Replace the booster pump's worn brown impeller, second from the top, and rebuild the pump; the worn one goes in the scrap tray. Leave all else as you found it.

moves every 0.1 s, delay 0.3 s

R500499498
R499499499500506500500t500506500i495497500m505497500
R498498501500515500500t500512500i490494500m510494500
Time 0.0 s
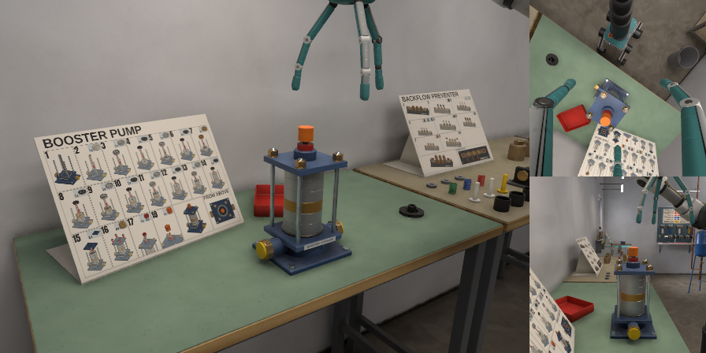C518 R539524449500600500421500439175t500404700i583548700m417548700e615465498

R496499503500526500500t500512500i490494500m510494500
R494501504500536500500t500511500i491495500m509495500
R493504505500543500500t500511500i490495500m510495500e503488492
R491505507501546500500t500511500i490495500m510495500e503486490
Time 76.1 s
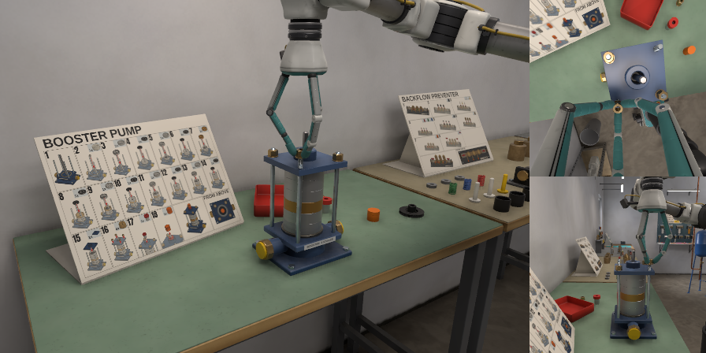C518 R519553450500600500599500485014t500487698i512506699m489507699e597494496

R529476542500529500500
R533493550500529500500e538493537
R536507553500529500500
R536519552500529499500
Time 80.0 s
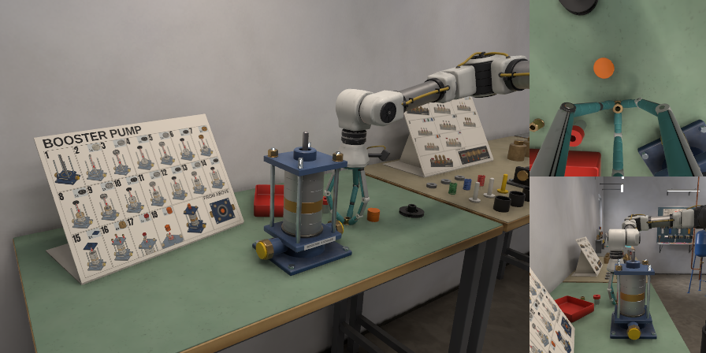C518 R556614505500600500454500411014t500487698i512507699m489507699e642524531

Rt500497500i502501500m498501500
Rt500497500i503502500m497502500
Ri504502500m497502500
Rt500498501m497501500
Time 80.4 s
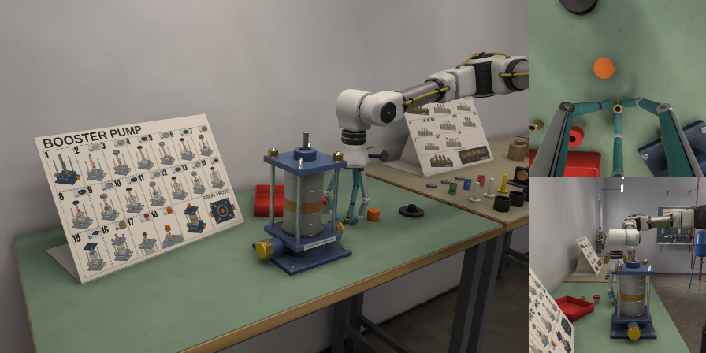C518 R556614506500600500454500411019t500485698i514508699m487508699e642524531

hold
R500496499t500498501
R500490499
R500483499500505500500m499501500
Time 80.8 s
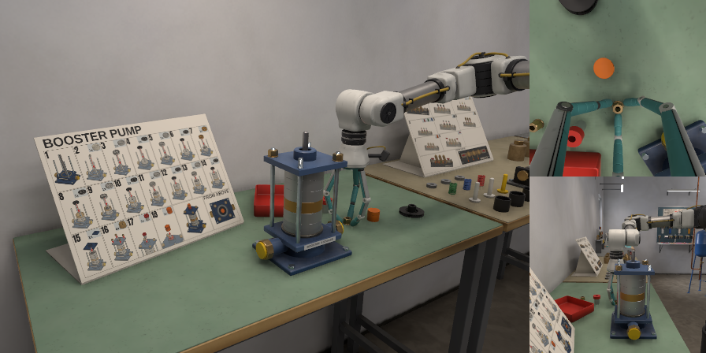C518 R556614506500600500454500411027t500481699i518510699m483510699e642524531

R500476499500513500500t500499500
R499470498500524499500m500500501
R498463498500533499500e500481501
R497456496500539500500e498477500
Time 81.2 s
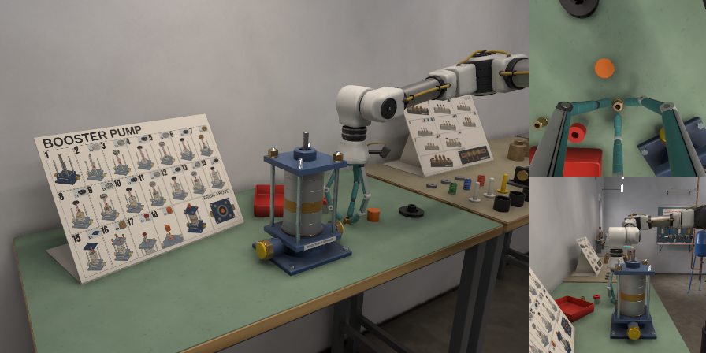C518 R556611506500600500452500413028t500480699i518510699m482511699e643523531

R495450495500542500500t500501500e497474499
R493446493500544500500e496474498
R491445492500544500500e492472496
R488445490500544499500e489471494
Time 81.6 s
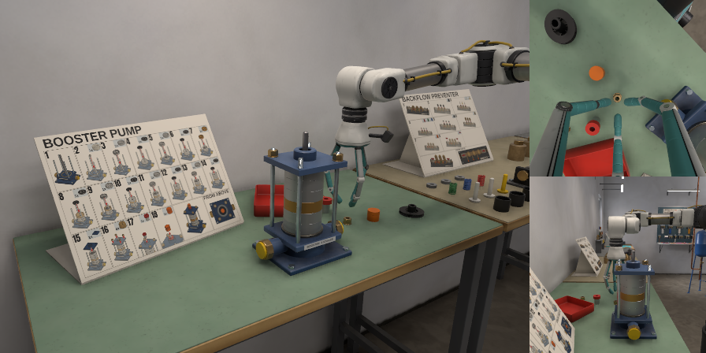C518 R555598505500600500423500437029t500479699i518510699m482510700e643517532

R485446488500544499500e484470491
R482447485500544500500e482470489
R479449483500544500500e481470487
R477452481500544500500e477470484
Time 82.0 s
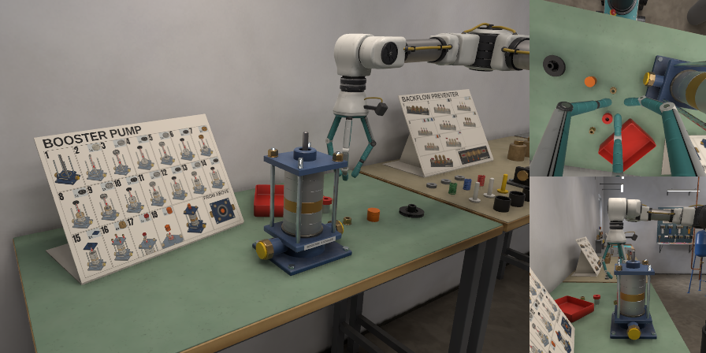C518 R552580503500600500401500483028t500480699i518510699m482510700e640508531

R474454479500544500500
R470457477500544500500
R467459475500544500500
R465463473500544500500
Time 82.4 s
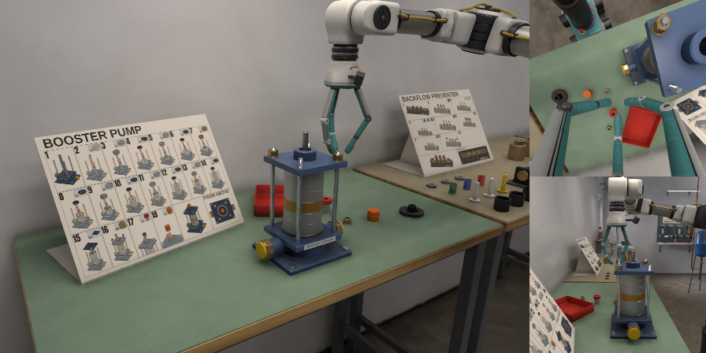C518 R545563498500600500406500534028t500480699i518510699m482510700e633497526

R463468471500544500500e466475467
R460474470500544500500e464477463
R458479468500544500500
R457486467500544500500
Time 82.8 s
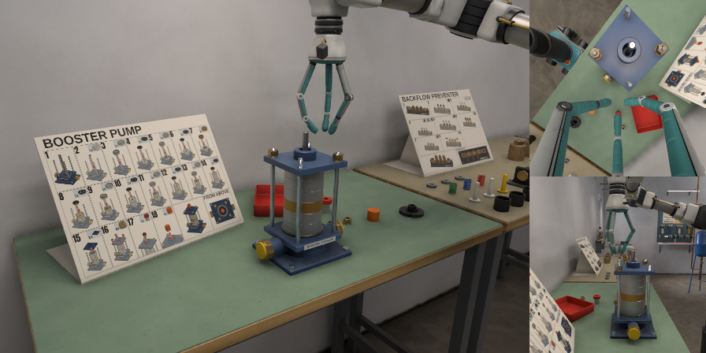C518 R534550490500600500435500576028t500480699i518510699m482510700e622488517

R457494467501544501500
R460502470501544501500
R465511473501544501500
R473519479500540501500e477506473
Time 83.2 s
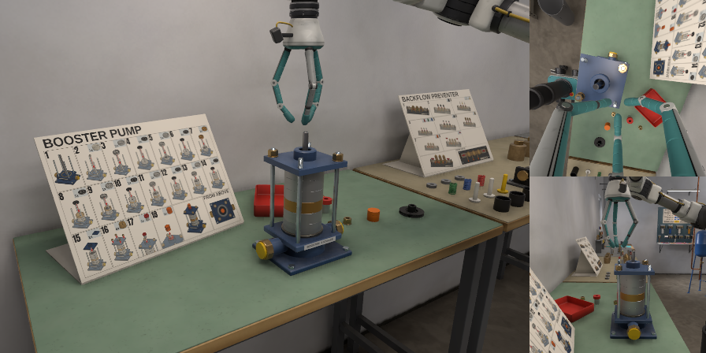C518 R520544480501600499481501598028t500480699i518510699m482510700e609481504

R481525485500535501500e483508482
R489528491500525500500e490511491
R495528495500515500500e494512498
R499525497
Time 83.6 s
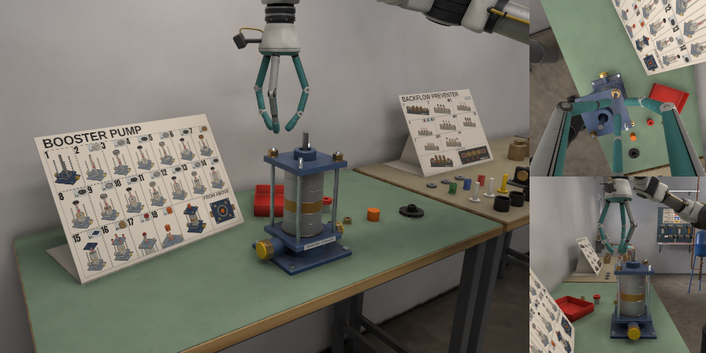C518 R508548471500600500530500595028t500480699i518510699m482510700e599481491

R500519499
R501512499t500504500i496498500m505497499
hold
Rt500504500m505497499
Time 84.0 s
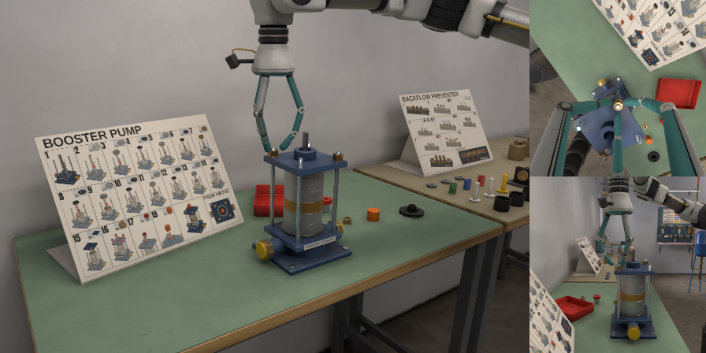C518 R506557470501600500546500589028t500480699i518510699m482510700e596484489

Rt500504500i496498500m503498500
Rt500501500i499500500m501499500
Rt500504499i494496498m507496498
Rt500509496i488493495m513492494
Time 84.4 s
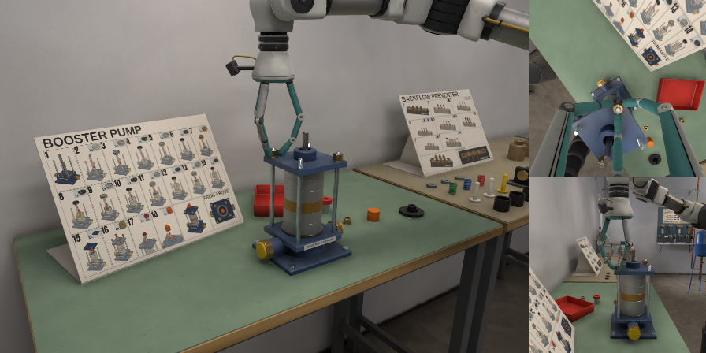C518 R506559470500600500546500589019t500484699i514508699m486508699e596486490

Rt500511496i486492494m515491494
hold
Rt500509497
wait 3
R500499499500484501500
R500499499500467501500
R500499499500449500500e498511502
R500499499500438500500m516493494
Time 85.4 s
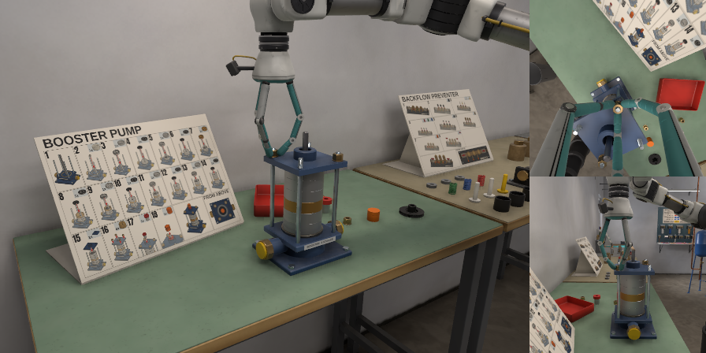C518 R506560470500600500546500589014t500487698i512507698m488507699e596486490

R500499499501431500500e499510502
R500498499500428500500
R500498499500427500500t500510497i488491495m517493494
R500499499500427500500t500512496i486491494m519492493e499511502
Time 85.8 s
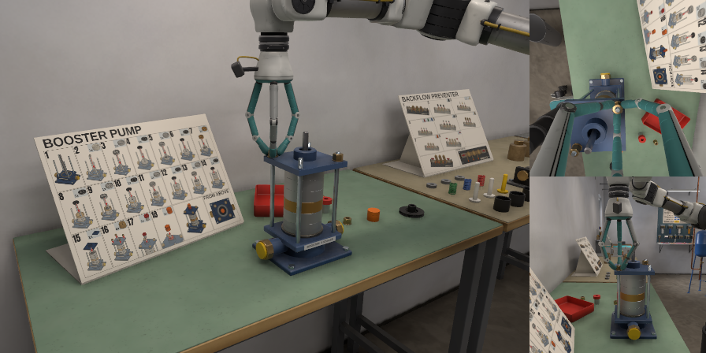C518 R506560470500600500489500599014t500487698i511507698m487506699e596489491

R500499499500427501500t500514495i483489493m521491491
R500498499500427501500t500515494i482490492m522491491
R500499499500427500500e498510501
R500499499500427500500
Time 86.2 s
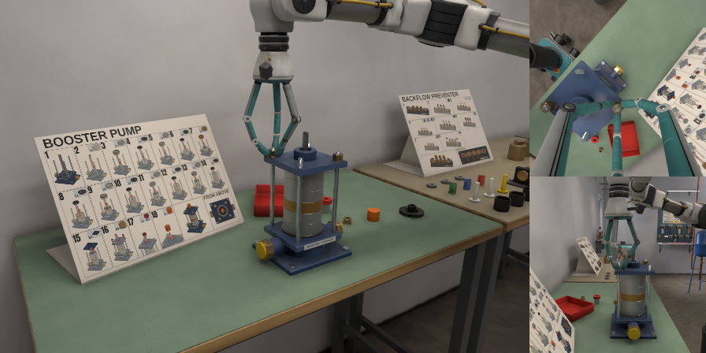C518 R506559470500600500418500558014t500486698i511506698m488506699e595492492

R500498499500427500500
R500498499500427500500e497508499
R499498499500427500500
R499498498500427500500e499504498
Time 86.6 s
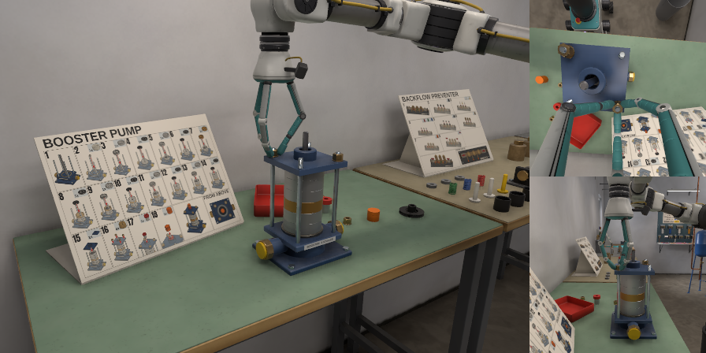C518 R506559470500600500403500477014t500487698i511506698m488506699e595495493

R500499498500427500500
R500498498500427501500
R500498498500427501500e498506500
R500498498500427501500t500511497i484491494m517491493
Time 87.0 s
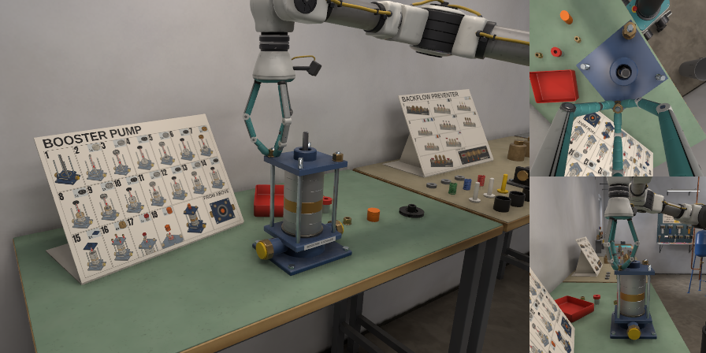C518 R506559470500600500453500412014t500487698i512506698m489507699e594498494

R500498498501427500500t500513496i482490493m519490492
R500499498501427500500t500511497i484491494m517491493e498504498
R500499498501427500500t500510497i486492494m515492494
R500498498500427500500t500508498i487493495m514493495
